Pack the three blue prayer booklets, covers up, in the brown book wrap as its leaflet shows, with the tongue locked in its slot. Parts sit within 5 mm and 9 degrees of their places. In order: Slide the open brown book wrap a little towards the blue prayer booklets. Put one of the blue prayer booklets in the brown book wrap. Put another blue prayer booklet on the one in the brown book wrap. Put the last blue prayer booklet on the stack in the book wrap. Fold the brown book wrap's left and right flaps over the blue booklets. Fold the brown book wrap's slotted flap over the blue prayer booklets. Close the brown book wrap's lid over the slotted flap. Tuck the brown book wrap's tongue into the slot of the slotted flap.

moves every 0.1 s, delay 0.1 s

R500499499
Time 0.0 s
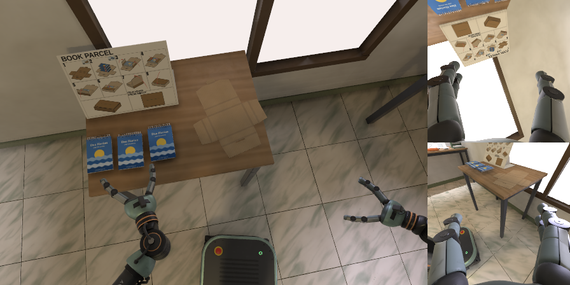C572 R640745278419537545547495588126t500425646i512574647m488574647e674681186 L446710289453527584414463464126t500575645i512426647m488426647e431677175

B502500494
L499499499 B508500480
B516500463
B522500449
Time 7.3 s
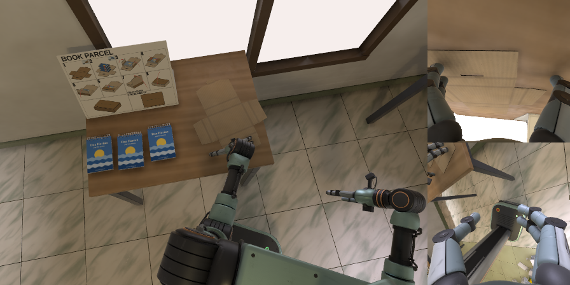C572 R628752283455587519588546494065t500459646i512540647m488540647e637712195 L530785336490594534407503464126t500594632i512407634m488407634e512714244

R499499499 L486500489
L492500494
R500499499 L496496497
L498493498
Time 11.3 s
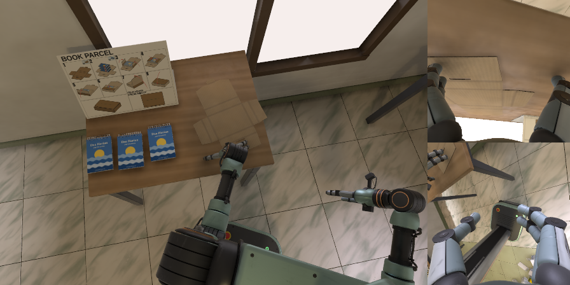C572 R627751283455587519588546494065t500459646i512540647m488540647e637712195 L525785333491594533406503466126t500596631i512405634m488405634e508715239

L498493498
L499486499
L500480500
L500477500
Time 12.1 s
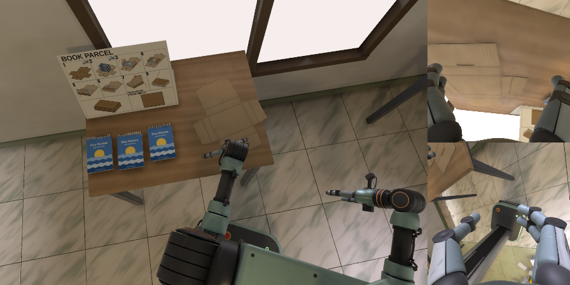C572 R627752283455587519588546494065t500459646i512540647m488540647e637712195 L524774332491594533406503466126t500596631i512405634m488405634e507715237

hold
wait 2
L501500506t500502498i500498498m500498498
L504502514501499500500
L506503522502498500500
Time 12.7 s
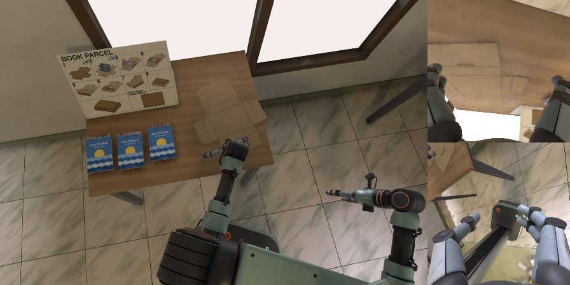C572 R627751283455587519588546494065t500459646i512540647m488540647e637712195 L525774333491594533406503466126t500596631i512405633m488405633e508715238

L507504527502498501500
L508505532502497501500
L510506535503497501500
L510505535503497501500
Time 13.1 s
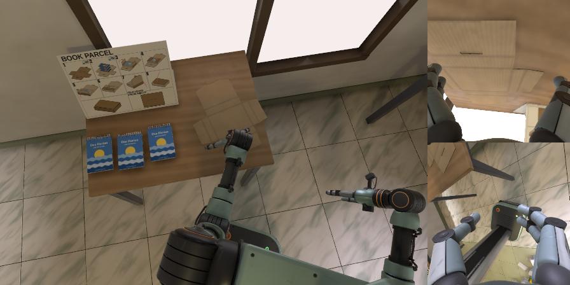C572 R628752283455587519588546494065t500459646i512540647m488540647e637712195 L528777345489593535407503462126t500597630i512405633m488405633e511713249

L509505532502497500500
L507507526502498500500
L504509518502499500500
L502508508
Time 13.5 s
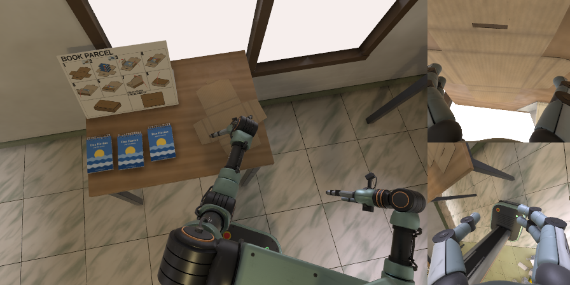C572 R628752283455587519588546494065t500459646i512540647m488540647e637712195 L532780360486592537409503458126t500597630i512405633m488405633e515708265

L500507502
L500508499
L500508499
L500506495
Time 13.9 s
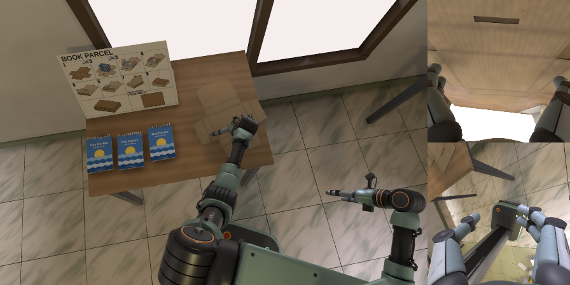C572 R627751283455587519588546494065t500459646i512540647m488540647e637712195 L532784362486591538409503458126t500597630i512405633m488405633e516706268

L501502490
L503499482499501500500
L504498474498502499500
L503499465498503499500
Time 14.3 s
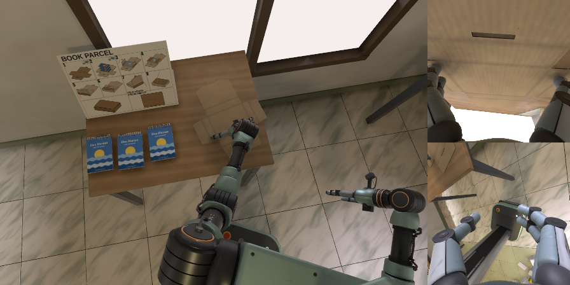C572 R628752283455587519588546494065t500459646i512540647m488540647e637712195 L533786357486592537409503459126t500597630i512405633m488405633e516709261

L500500459498503499500
L491500460498503499500
L482499465497503499500
L478500473
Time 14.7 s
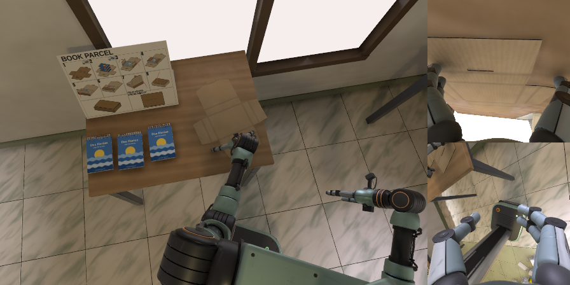C572 R628752283455587519588546494065t500459646i512540647m488540647e637712195 L533786342489593535407504463126t500597630i512405633m488405633e514713248

L480500482498502500500
L486500489
L492499494
L497497497
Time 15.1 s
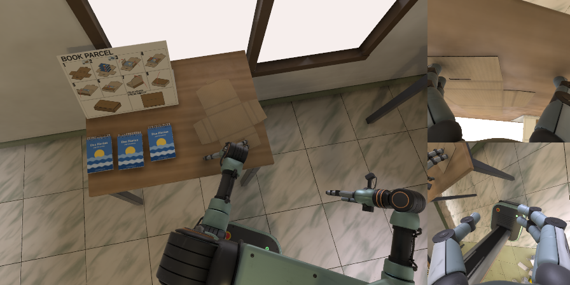C572 R627751283455587519588546494065t500459646i512540647m488540647e637712195 L525786333491594533406503466126t500597630i512405633m488405633e508715239

L499493499
L500486499
L499480499
L499477499
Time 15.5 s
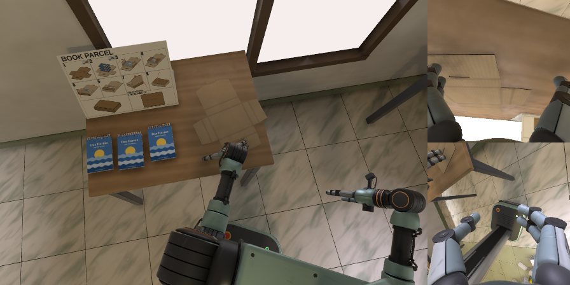C572 R628752283455587519588546494065t500459646i512540647m488540647e637712195 L525783333491594533406503466126t500597630i512405633m488405633e507715238

L500478500
L500487500
hold
hold
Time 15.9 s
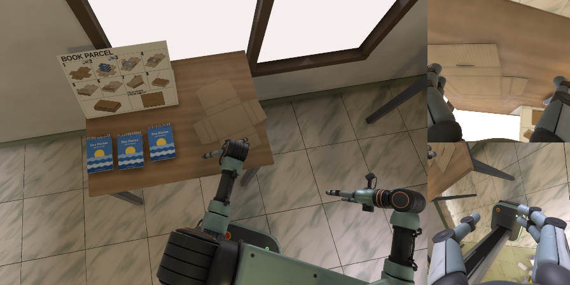C572 R627752283455587519588546494065t500459646i512540647m488540647e637712195 L524775332491594533406503466126t500597630i512405633m488405633e508715237

hold
L487494501499501499500t500492507i500509506m500509506
L472489504499502499500t500488509i500512508m500512508
L460487506498502500500t500488509i500512508m500512508
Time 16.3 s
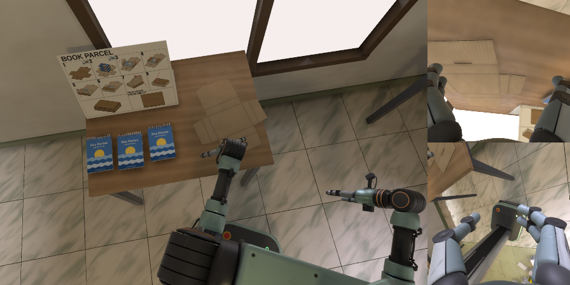C572 R628752283455587519588546494065t500459646i512540647m488540647e637712195 L521773333492594532406503466126t500594633i512408635m488408635e505715237

L453487507497503500500t500488509i500512508m500512508
L450490508497503500500t500490507i500512507m500512507
L448494508497503500500t500488505i500512505m500512505
L448497508497503500500t500488503i500512503m500512503
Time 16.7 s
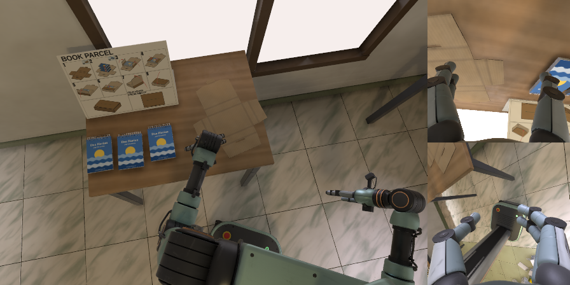C572 R627751283455587519588546494065t500459646i512540647m488540647e638712195 L500768336493595529405502470126t500580643i512423645m488423645e484713242

L448498508497504500500
L448499508497504499500t500497500i500505500m500505500
L449500508497503499500t500498500
L450500508497503500500t500499501i500504500m500504500
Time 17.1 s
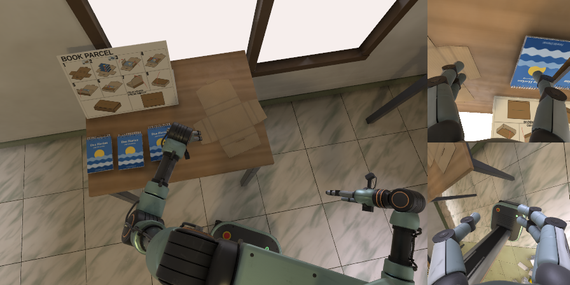C572 R627751283455587519588546494065t500459646i512540647m488540647e638712195 L477768339495597525403501476120t500570645i512433647m488433647e462704248

L452500507497503500500t500491504i500511502m500511502
L462500506498502500500t500498500i500501500m500501500
L470499504499502500500i500497500m500497500
L484499501i500494499m500494499
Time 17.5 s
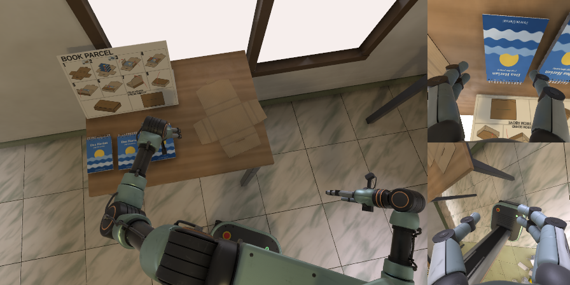C572 R627751283455587519588546494065t500459646i512540647m488540647e637712195 L458769342496598521402501479109t500565647i512439647m488439647e450695253

L495499500
hold
hold
hold
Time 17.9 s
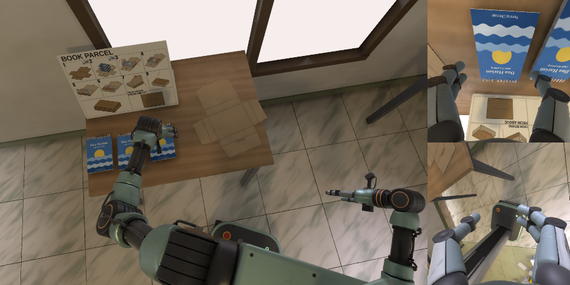C572 R627751283455587519588546494065t500459646i512540647m488540647e637712195 L455769343497598521402501480116t500567646i512434647m488434647e448693254

hold
L501499498
L502499498
hold
hold
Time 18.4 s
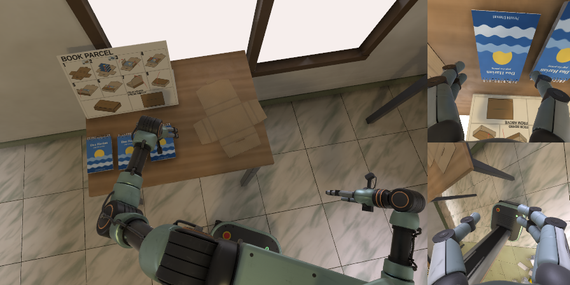C572 R627751283455587519588546494065t500459646i512540647m488540647e637712195 L456769342497598521402501480116t500567646i512434647m488434647e448694253

hold
L513499502501499501500t500508500i500492500m500492500
L527498505502497501500t500513497i500483495m500483495
L539498507503496500500t500522490i500477489m500477489
L546498509504496501500t500519489
